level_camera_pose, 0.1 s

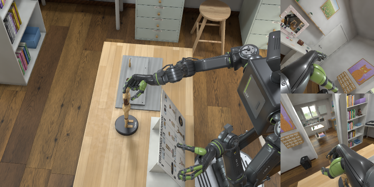R -18 1202 925, -59 61 -53, -72 -9 69, 20, tips 15 22 124, 14 72 125, 6 43 74, -10 40 66, -21 40 59. L 177 1113 564, -100 -2 2, 2 9 100, 96, tips 15 12 123, 21 -106 124, 4 -106 125, -13 -107 122, -28 -104 102. Base. Camera 1599, 2 79 61, 100 -3 0
R495800481441561447428491569020t500500500i500500500m500500500r500500500l500500500 L544778391400498502502509600096t500500500i500500500m500500500r500500500l500500500 B500500500

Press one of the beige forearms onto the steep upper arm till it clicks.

R495801481441561447428491569019i500499500l499500499
